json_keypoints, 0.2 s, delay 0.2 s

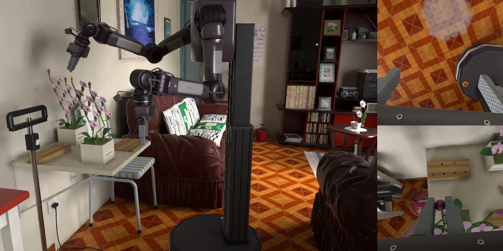R 719 2 482, 48 -14 -87, -27 -96 0, 13. L 342 441 252, 0 0 -100, 0 -100 0, 110. Base. Camera 246 1493 542, -6 -97 -23, -100 6 0
{"right": {"points": [661.2, 18.4, 585.7, 723.2, 17.7, 481.6, 714.0, -14.5, 481.8]}, "left": {"points": [342.4, 440.9, 372.0, 342.2, 375.7, 252.1, 342.2, 505.7, 251.9]}, "base": [0.0, 0.0, 0.000]}

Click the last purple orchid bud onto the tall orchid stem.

{"right": {"points": [661.9, 19.2, 571.0, 723.3, 16.7, 466.9, 715.4, -11.1, 466.9]}, "left": {"points": [342.5, 439.8, 372.4, 342.3, 374.6, 252.5, 342.3, 504.6, 252.3]}}
